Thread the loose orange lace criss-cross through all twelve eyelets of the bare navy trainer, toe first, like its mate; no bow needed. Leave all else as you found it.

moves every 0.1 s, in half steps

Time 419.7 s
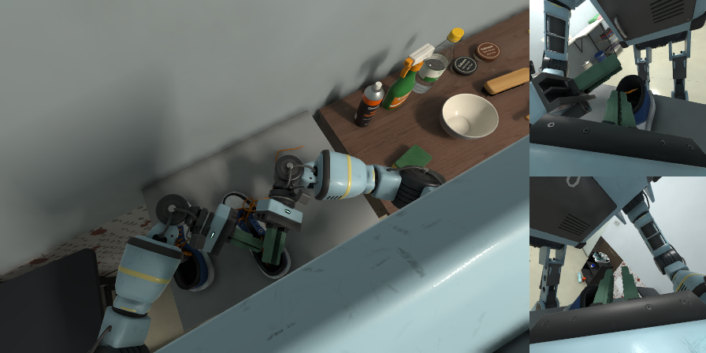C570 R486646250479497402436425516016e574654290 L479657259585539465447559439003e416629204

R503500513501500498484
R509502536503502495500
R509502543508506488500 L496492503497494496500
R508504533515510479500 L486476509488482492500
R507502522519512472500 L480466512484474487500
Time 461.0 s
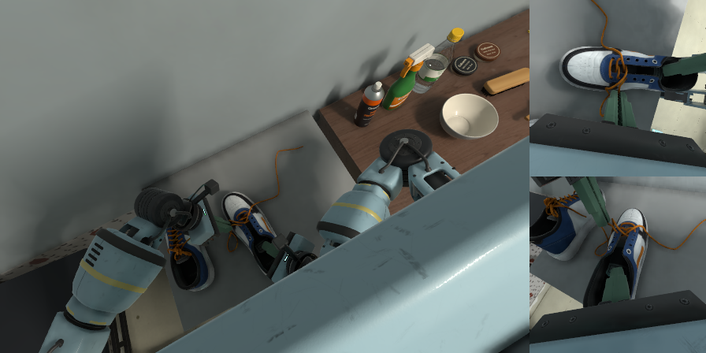C570 R481666261441572536552500585000e561633302 L456667273538592494543476413003e410605204

L511504501503504499500
L511504501504506497500
L511504501505506496500
L508502502505506496500
L504500502502504496500
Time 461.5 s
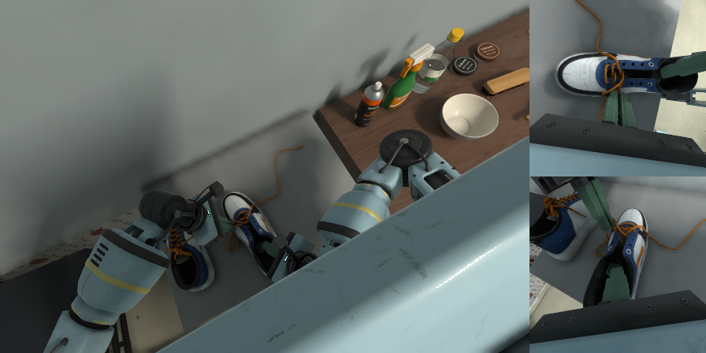C570 R481666261441572536552500585000e561633302 L458668273540591495539478411003e410606204

L502500501
hold
hold
hold
hold
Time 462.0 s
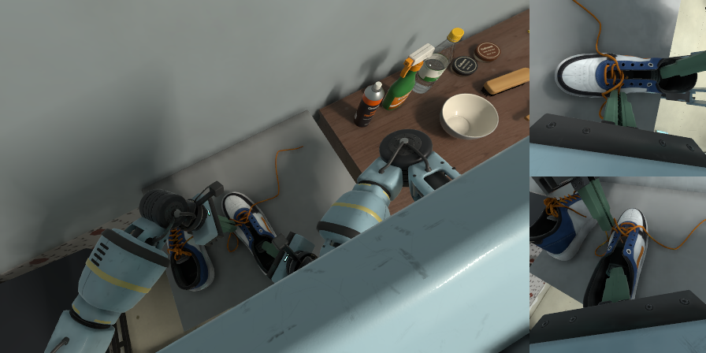C570 R481666261441572536552500585000e561633302 L458668273541591494538478410003e410607205

L501500498
hold
hold
hold
hold
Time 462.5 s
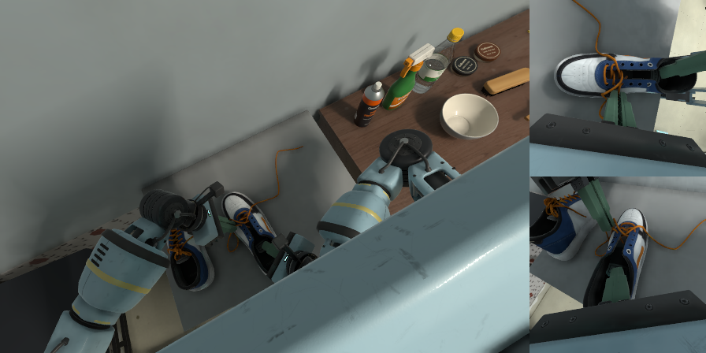C570 R481666261441572536552500585000e561633302 L458668273541591494538478410003e410607204

L501500503504508497500
L504500506506514496500
L506500505505514494500
R503498499 L507500504505514494500
R506490492500506500500
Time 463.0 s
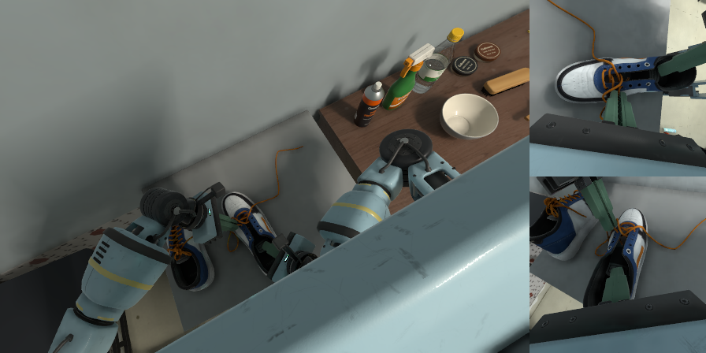C570 R481666261441572536552500585000e561633302 L460668274544590494528480406003e411608205

R511480483500510500500e469488495 L500500500501502498500
R514484478e467480499
R513498480500502500500e478482500
R509516487e486486502
R505526496e490484502 L502498501
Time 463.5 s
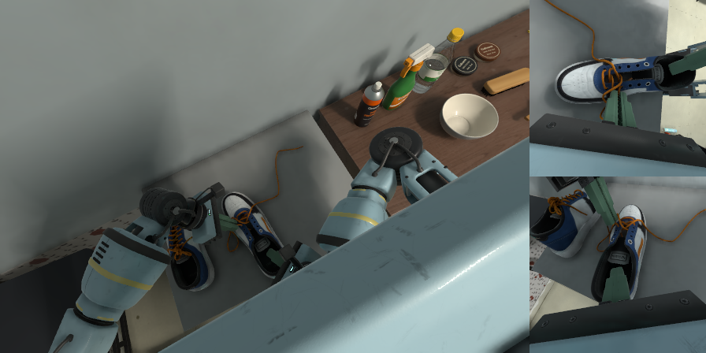C570 R484665256442572539556500583000e555629302 L460668274544589494527480406003e411609205

R498528504e498492504
R493520510e504498502
R489520517e510500503
R485516524
R485504524
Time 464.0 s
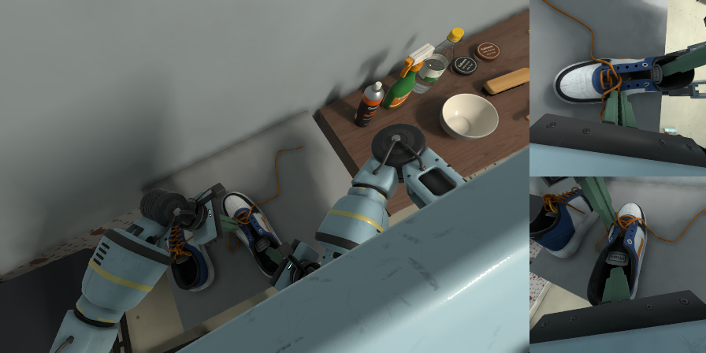C570 R483667258442572539556500583000e555627303 L460668274544589494527480406003e411609205

R486492522
R489490512
hold
hold
hold
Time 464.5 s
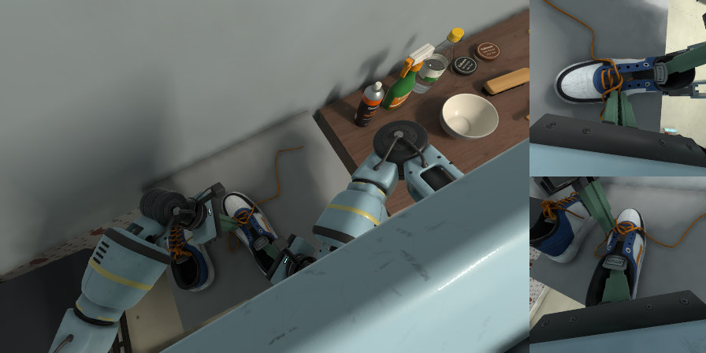C570 R482666260442572539556500583000e556625304 L460668274544589494527480406003e411609205

hold
hold
hold
R503508499
R505516496 L500500500500498500500
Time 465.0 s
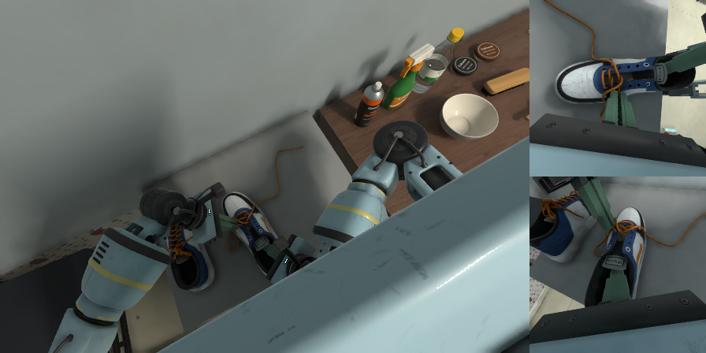C570 R482667260442572539556500583000e556626303 L460668274544589494527480406003e411609205

L498500499497488501500
L497500496495476502500
L498500495495470502500
L500500496495470502500
L502500496493470501500
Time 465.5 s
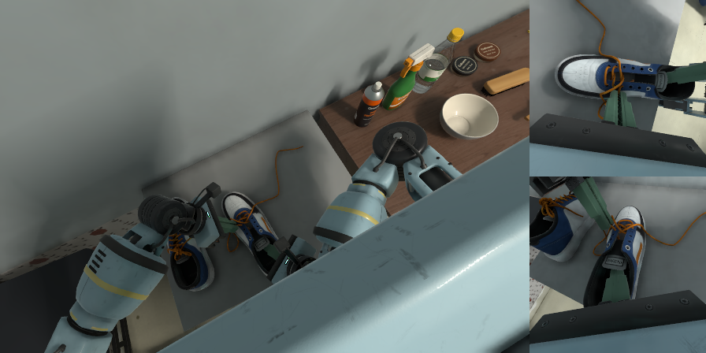C570 R482668260442572539556500583000e556627303 L459668273544590500548477415003e408608202

L504500497494472499500e492488489
R500498500 L503500499497482501500
R497490501
R496488503
hold
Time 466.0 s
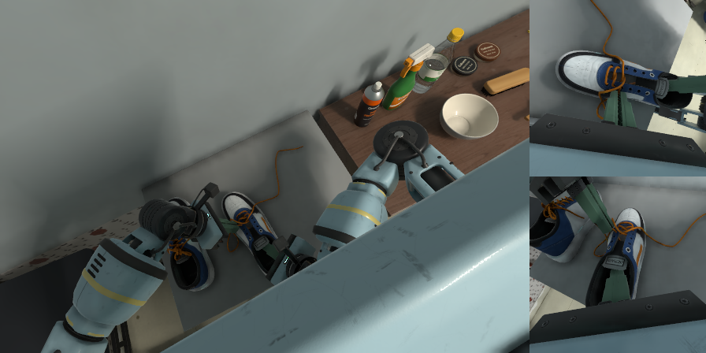C570 R482666260442572539556500583000e556626303 L460668273543590503557476421003e407606201

hold
hold
hold
R501508498
R504514497
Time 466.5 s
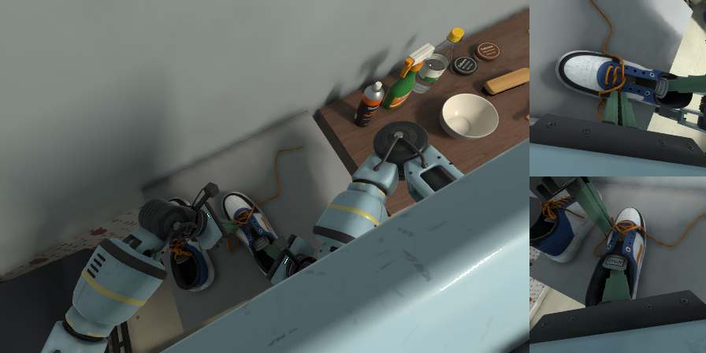C570 R482667260442572539556500583000e556626303 L460668273543590503557476421003e407606201

R505518496
R503516495 L498500499
R503516495 L496500498
L493500496500504500500
L491498495499506502500
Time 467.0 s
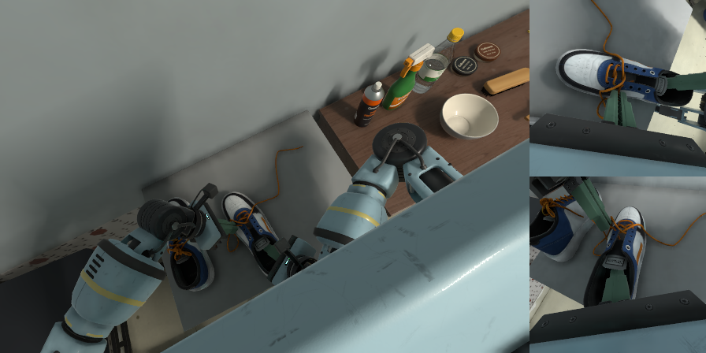C570 R482668260442571539556500583000e556627303 L459668273543590503556476421003e407606200

L491496495
L495498497500502500500
hold
hold
hold
R501508498
